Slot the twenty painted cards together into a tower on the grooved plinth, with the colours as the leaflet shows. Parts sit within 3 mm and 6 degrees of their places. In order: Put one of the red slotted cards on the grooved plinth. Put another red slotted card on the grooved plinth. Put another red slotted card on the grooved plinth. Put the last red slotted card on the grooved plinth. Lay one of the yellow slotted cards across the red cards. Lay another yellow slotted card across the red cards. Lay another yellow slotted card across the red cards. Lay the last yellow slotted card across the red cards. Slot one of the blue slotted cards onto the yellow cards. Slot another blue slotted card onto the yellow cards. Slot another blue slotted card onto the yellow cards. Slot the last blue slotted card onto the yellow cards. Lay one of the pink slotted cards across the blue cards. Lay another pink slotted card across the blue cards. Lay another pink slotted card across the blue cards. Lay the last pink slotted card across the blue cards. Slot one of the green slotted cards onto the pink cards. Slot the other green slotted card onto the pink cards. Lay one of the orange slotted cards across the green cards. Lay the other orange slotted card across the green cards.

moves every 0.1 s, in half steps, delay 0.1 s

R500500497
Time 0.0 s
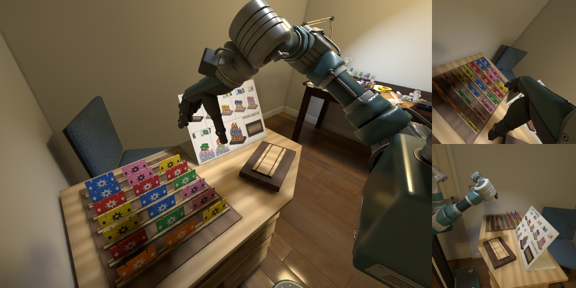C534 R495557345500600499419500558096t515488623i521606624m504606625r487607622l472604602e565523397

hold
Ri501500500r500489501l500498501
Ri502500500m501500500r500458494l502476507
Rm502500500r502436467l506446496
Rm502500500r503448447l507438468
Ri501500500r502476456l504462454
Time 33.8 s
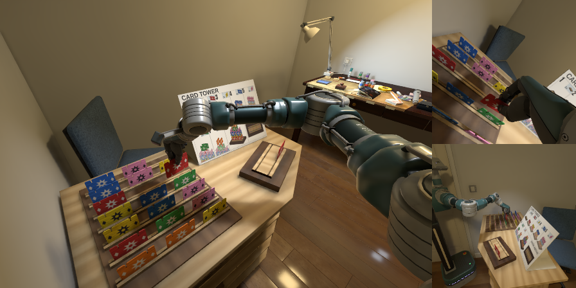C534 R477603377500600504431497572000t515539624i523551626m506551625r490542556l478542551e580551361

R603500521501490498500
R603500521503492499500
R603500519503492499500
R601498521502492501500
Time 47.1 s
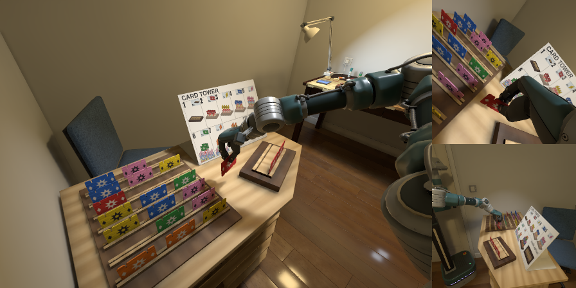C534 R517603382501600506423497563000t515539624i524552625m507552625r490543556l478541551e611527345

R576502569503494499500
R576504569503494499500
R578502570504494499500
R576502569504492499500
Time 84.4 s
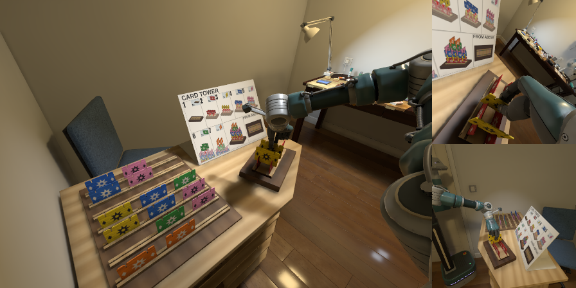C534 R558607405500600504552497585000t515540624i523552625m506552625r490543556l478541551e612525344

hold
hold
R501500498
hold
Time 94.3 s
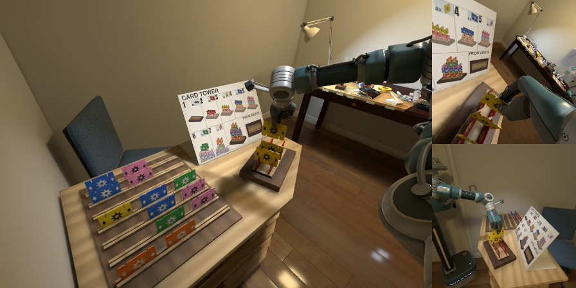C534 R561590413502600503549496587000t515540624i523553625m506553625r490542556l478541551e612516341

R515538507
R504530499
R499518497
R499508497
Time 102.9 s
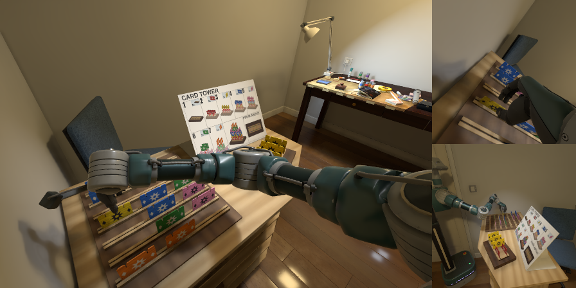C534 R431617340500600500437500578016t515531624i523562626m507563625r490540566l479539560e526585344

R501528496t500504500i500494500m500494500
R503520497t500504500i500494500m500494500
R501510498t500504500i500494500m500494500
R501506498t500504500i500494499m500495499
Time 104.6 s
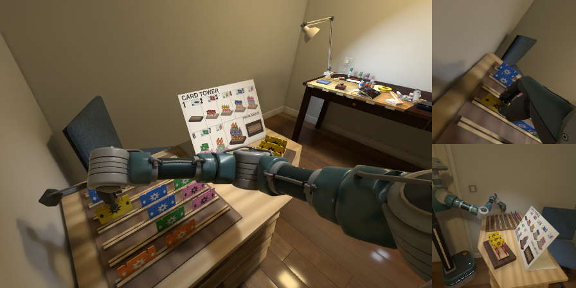C534 R432611341499600501438499579000t515539624i523551625m505551625r490540558l479540553e526584344

R546448526501512498500r499501498l500501499
R565456538501518498500
R579466547500520500500
R591476551500522500500r500502499l500501499
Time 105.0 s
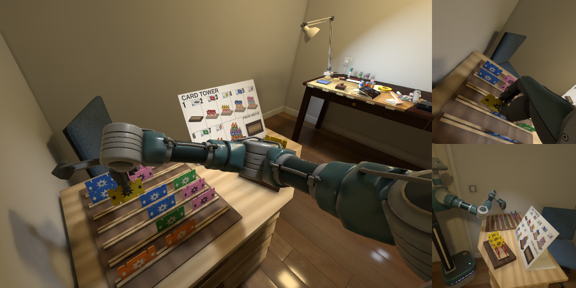C534 R446601349499600501448499585000t515539624i523551625m505551625r490541556l478541552e535580350

R594482554501522498500
R594486554501524498500
R592486554503524499500
R592484554501524498500
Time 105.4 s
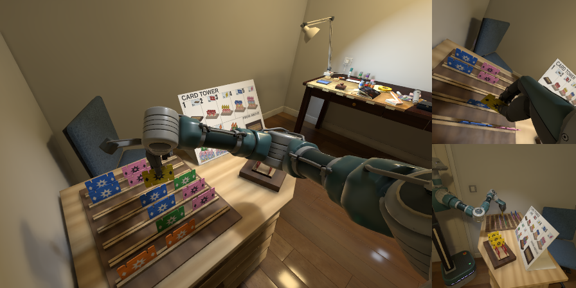C534 R466598361500600502464498593000t515539624i523551625m505551625r490543556l478542551e552577356

R593484556500524500500
R593486556500524500500
R594486554501524498500
R594484554501522498500
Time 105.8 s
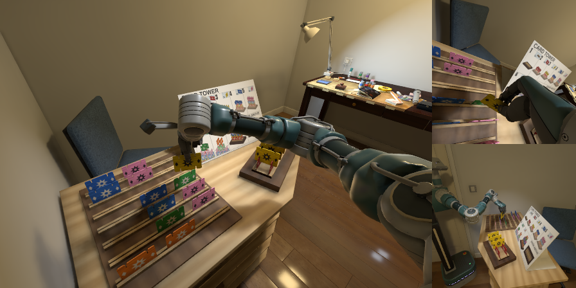C534 R484596372500600502479498598000t515539624i523551625m505551625r490543556l478542551e567571359

R594484554503522499500
R594484554503524499500
R594484554501524498500
R594484554500524500500
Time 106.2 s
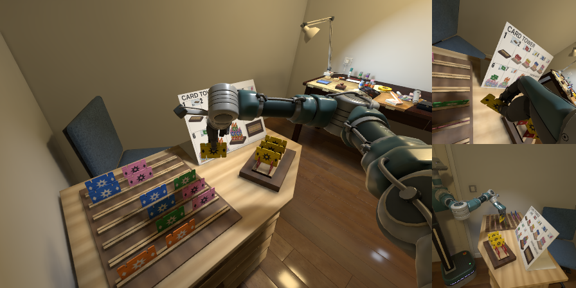C534 R504592385501600503497497600000t515539624i523551625m505551625r490543556l478542551e586554359

R594484554500524500500
R594484554500524500500
R594484554502524501500
R596484555503524499500
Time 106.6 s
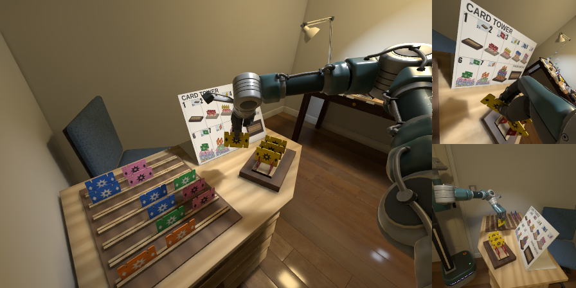C534 R524589397501600503515497599000t515539624i523551625m505551625r490543556l478542551e599526352

R596484555501524498500
R593484556501524498500
R591484555503524499500
R592484554502522501500
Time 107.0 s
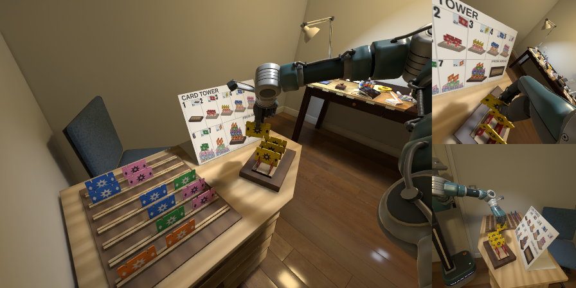C534 R545586410502600503532496595000t515539624i523551625m505551625r490543556l478542551e605515345

R591490551502522501500
R587500550503522499500
R574514543501520498500
R556528533501514498500
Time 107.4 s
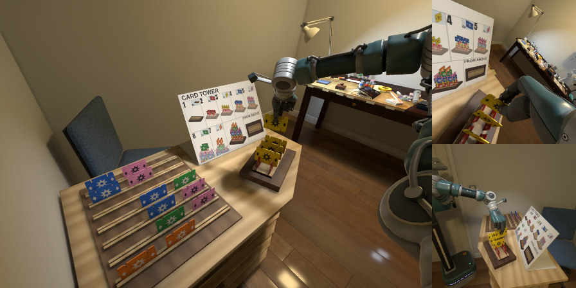C534 R565585422502600504547495588000t515539624i523551625m505551625r490543556l478542551e609512341

R535540520503508499500
R520548509503506499500
R508546501
R503536499
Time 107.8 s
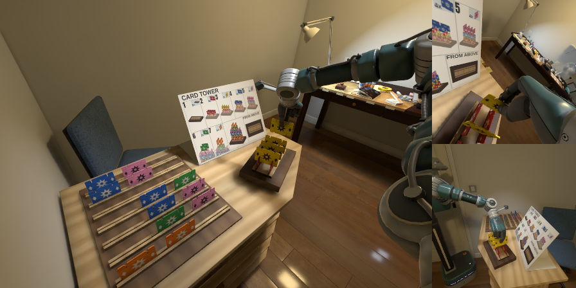C534 R572595426503600504553495585000t515539624i523551625m505551625r490543556l478542551e608515343

R501520498500500500500
hold
hold
hold
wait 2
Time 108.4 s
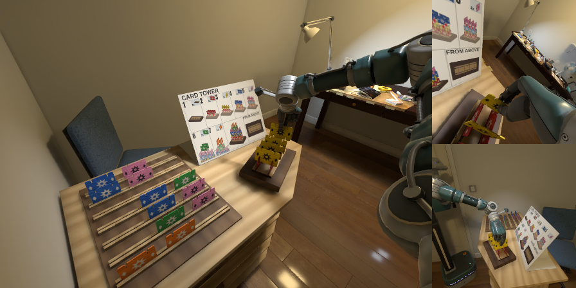C534 R572599426503600504553495585000t515539624i523551625m505551625r490543556l478542551e607517344

hold
R499500497
R497504497501500503500
R497506497503498505500
R499508497
R499508496
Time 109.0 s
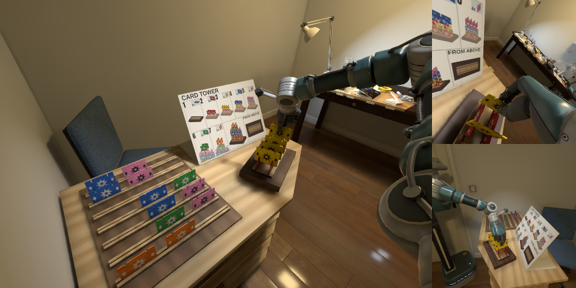C534 R571600426501600505552495585000t515539624i523551625m505551625r490543556l478542551e608517344

R499510497
R499510497
R501510498
R501510496
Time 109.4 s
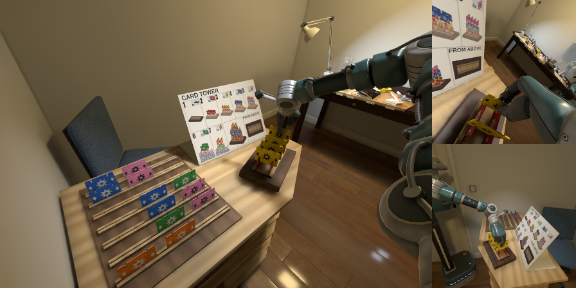C534 R571603426501600505552495585000t515539624i523551625m505551625r490543556l478542551e607518345

R501510498t500512496m500495498
R499510497
R499510497
R501508498
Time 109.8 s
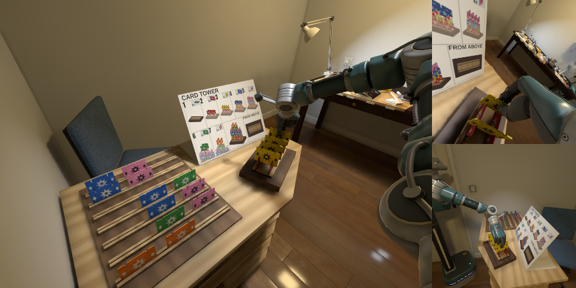C534 R571605426501600505552495585000t514539624i523551625m506551625r490543556l478542551e607519345

R501510498
R499512497
R500500500500500500500
R498498499
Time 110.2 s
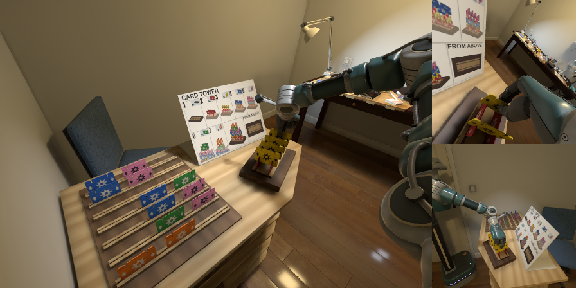C534 R572605426501600506553495585000t513539624i523551625m506552625r490543556l478542551e607519346

hold
hold
hold
hold
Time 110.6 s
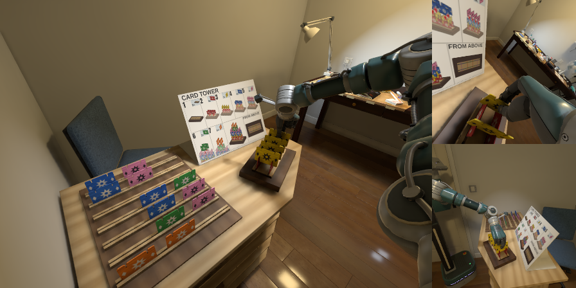C534 R571606427501600506553495585000t514539624i523551625m506552626r490543556l478542551e607519346

Rt502512496m500494497
R497500497
R495504496498504493500
R495508496497506489500
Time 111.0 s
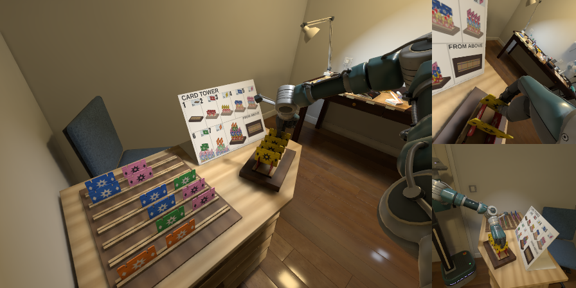C534 R571606426501600506553495585000t514539624i523551625m506552625r490543556l478542551e607519346

R496508499499504491500
R499504497
hold
hold
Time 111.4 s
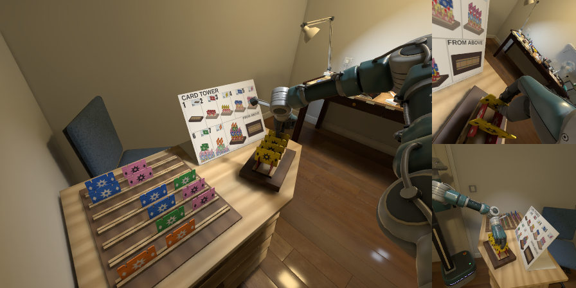C534 R571607426507600504555493583000t514539624i523551625m506552626r490543556l478542551e605522348

hold
hold
R501500498
R503498499t502511496
Rt501505498i500497499m500497498
